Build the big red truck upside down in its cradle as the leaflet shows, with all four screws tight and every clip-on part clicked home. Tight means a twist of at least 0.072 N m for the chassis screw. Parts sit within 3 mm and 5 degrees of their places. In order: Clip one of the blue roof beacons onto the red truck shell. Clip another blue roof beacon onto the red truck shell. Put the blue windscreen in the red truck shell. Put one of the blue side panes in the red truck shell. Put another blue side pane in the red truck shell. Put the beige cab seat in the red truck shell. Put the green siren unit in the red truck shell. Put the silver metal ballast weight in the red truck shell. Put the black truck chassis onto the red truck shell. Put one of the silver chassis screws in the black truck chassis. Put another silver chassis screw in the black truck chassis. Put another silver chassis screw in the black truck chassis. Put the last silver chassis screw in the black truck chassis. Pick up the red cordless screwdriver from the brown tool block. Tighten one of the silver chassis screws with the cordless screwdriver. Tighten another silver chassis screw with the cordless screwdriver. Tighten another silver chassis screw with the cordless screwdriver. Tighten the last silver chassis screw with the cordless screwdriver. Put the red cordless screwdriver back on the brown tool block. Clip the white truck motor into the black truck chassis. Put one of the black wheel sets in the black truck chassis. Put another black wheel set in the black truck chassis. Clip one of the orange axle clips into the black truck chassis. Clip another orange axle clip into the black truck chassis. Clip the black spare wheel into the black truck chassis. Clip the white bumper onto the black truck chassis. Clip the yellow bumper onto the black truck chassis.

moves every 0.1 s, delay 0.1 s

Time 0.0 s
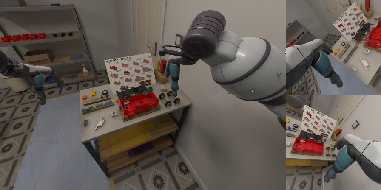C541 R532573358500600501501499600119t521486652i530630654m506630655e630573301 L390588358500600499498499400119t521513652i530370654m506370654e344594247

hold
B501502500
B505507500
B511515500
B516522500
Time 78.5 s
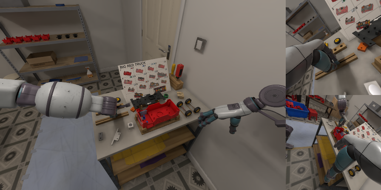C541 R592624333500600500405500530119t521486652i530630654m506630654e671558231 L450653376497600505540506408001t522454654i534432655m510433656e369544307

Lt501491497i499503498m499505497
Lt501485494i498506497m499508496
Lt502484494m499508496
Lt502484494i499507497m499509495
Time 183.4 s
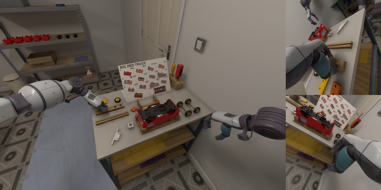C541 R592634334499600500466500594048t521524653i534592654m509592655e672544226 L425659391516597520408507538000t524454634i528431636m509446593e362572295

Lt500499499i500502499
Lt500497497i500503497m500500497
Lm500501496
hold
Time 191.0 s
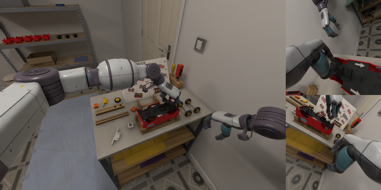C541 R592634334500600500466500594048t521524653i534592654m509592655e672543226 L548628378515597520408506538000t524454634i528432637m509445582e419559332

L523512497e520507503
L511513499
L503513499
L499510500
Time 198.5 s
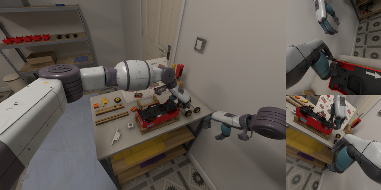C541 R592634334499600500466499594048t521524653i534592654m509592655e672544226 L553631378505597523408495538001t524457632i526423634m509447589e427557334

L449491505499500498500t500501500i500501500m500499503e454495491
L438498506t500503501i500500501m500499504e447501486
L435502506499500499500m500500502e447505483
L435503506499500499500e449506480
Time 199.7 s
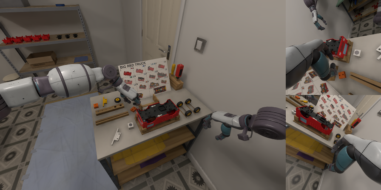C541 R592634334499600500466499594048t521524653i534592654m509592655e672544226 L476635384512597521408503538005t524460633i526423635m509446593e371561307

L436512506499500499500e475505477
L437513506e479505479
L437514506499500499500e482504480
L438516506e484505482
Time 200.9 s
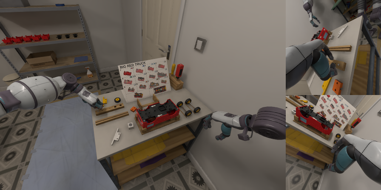C541 R592634334499600500466500594048t521524653i534592654m509592655e672543226 L419652389516597519408508539005t524460633i526423635m509446593e358568291

L498507501
L500506500
L500504500
hold
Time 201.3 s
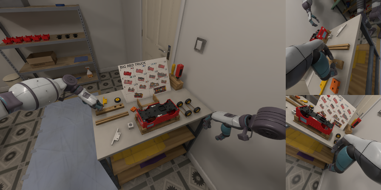C541 R592634334499600500466500594048t521524653i534592654m509592655e672543226 L418654389516597519408507539005t524460633i526423635m509446593e358569292

hold
hold
L500501500
L500503500
L500504499
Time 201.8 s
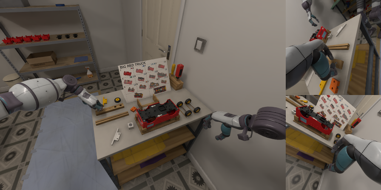C541 R592634334499600500466500594048t521524653i534592654m509592655e672544226 L418655389516597519408507539005t524460633i526423635m509446593e358569292

L500504499
L500504500501500499500
L500505500
L500505500500500500500
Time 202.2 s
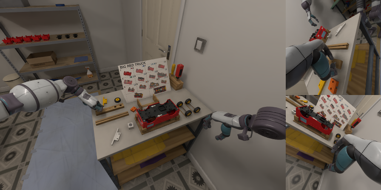C541 R592634334499600500466500594048t521524653i534592654m509592655e672544226 L418657389517597520408508539005t524460633i526423635m509446593e358570291

L500505500
L500505500
L500505500
L500504500
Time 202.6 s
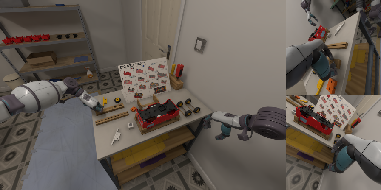C541 R592634334499600500466500594048t521524653i534592654m509592655e672544226 L418659389516597520408508539005t524460633i526423635m509446593e359571292

L500504500
L500505500
L501505500
L500500500
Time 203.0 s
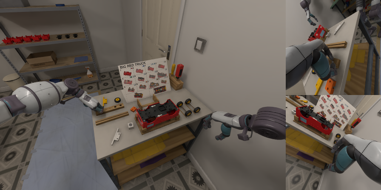C541 R592634334499600500466499594048t521524653i534592654m509592655e672544226 L418660389516597520408508539004t524460633i527423635m509446593e359572292

hold
Lt500500501
hold
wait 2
L501499499t500499500i500501500
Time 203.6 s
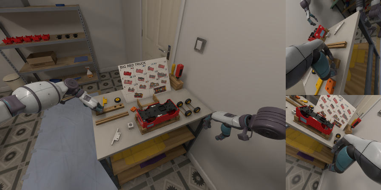C541 R592634334499600500466500594048t521524653i534592654m509592655e672544226 L418660389516597520408508539004t524460633i526423635m509446593e359572292

L501497499t500496500i500504500
Lt500495500i500505500
L500498500i501505500
Lt500497500i501505500
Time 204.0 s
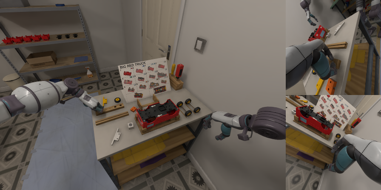C541 R592634334499600500466500594048t521524653i534592654m509592655e672544226 L418659389516597520408507539000t524456633i527427635m509446593e359572291

Lt500497500i501505500
Lt500497500i500505500
Lt500501500i500501500
Lt500499498i500502498m500500499
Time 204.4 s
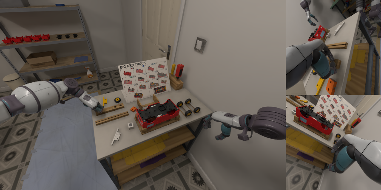C541 R592634334499600500466500594048t521524653i534592654m509592655e672544226 L418659389516597520408508539000t524454634i527431636m509446593e359571291

Lt501497498i501503498m500501496
Lt501496498
Lm500500496
Lm500500496
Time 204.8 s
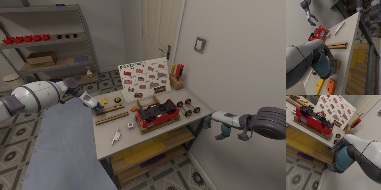C541 R592634334499600500466500594048t521524653i534592654m509592655e672544226 L418659389516597520408508539000t524454633i528431636m509447589e359571291

Lm500500496
Li500504498m500500496
hold
Lm500499497
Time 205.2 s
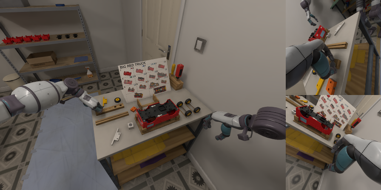C541 R592634334499600500466500594048t521524653i534592654m509592655e672544226 L418659389516597520408508539000t524454633i527431636m509446585e359572291

hold
hold
L500498500
L500496500
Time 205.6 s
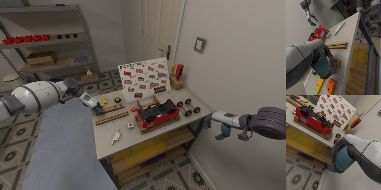C541 R592634334499600500466500594048t521524653i534592654m509592655e672544226 L418659389516597520408508539000t524454633i527431636m509445582e359571291

L500491500
L500486500
L502476500
L507468500e494485499
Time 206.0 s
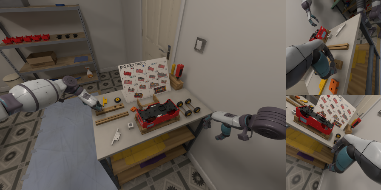C541 R592634334499600500466500594048t521524653i534592654m509592655e672544226 L419653389516597520408507539000t524454633i527431636m509445582e357569290

L522467501e499485504
L541472502e506490510
L556477504e512494515
L564481504e517496520
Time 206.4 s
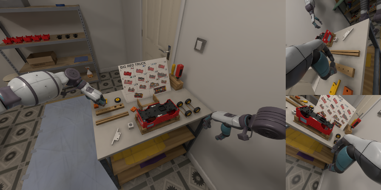C541 R592634334500600500466500594048t521524653i534592654m509592655e673544226 L434641390516597520408507539000t524454633i527431636m509445582e359565294

L567483504e520497522
L567484504e523497524
L567486504e526498525
L568486504e529497526
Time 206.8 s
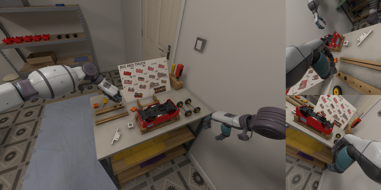C541 R592634334500600500466500594048t521524653i534592654m509592655e672543226 L462634391516597520408507539000t524454633i527431636m509445582e369563304

L568488504e532497526
L567490504e535498526
L568490504501500500500e538498526
L568491504e541498526
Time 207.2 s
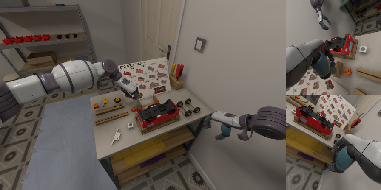C541 R592634334500600500466500594048t521524653i534592654m509592655e672544226 L490629393515597520408507539000t524454633i527431636m509445582e384562316

L569492504e544498525
L568493504e546497523
L568495504e549498522
L568497504e552499520
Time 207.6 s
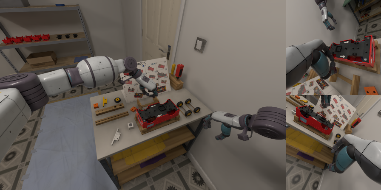C541 R592634334500600500466500594048t521524653i534592654m509592655e672544226 L519626395515597520408507539000t524454633i527431636m509445582e404560327

L565501504e552501517
L559502504e549501513
L545507502e539504508
L532510501
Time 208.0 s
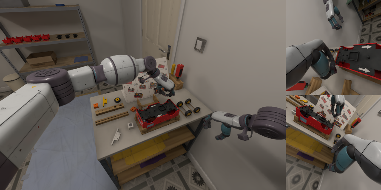C541 R592634334500600500466500594048t521524653i534592654m509592655e672544226 L543628397515597520408506539000t524454633i527431636m509445582e424561332

L516513501
L505514501t500497499i501504498
L500512501
L499509501
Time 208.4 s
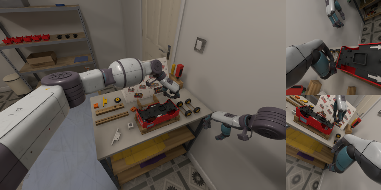C541 R592634334500600500466500594048t521524653i534592654m509592655e672544226 L548633397515597520408507539000t524455634i527432636m509445582e429565333

L500506500
L500504500
hold
hold
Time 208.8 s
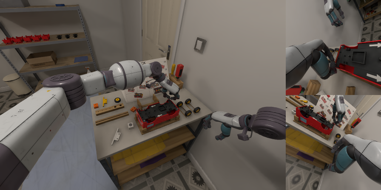C541 R592634334499600500466500594048t521524653i534592654m509592655e672544226 L548635397516597521408507539000t524455634i528432636m509445582e429566332

hold
L500501500
L500501500500500502500
L500501501501500504500
L500500502501500504500
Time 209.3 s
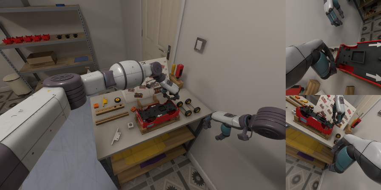C541 R592634334499600500466500594048t521524653i534592654m509592655e672544226 L548635398513597521408504539000t524455634i528432636m509445582e430565333

L499502501501500504500
L500503501
L500503500
L500504500e501498501
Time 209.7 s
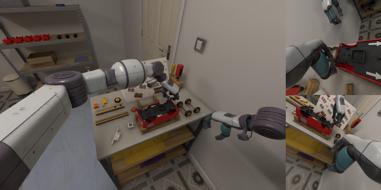C541 R592634334499600500466500594048t521524653i534592654m509592655e672544226 L547636398510597522408501539000t524455634i528432636m509445582e432564333

L500504500
L500504500
L500504500
L500503501
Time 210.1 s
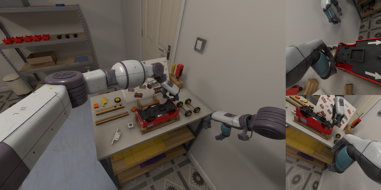C541 R592634334499600500466500594048t521524653i534592654m509592655e672544226 L547638398510597522408501539000t524455634i528432636m509445582e432564333

L500503500
L500503500
L500502500
L500500500
